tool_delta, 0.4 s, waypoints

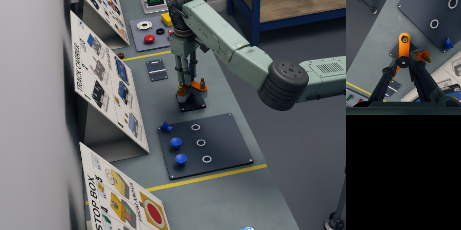R -21 827 1127, 0 100 0, -64 0 -77, 28. Camera 923, -5 66 75, 100 8 0

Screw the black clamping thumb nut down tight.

R500501500500500500515
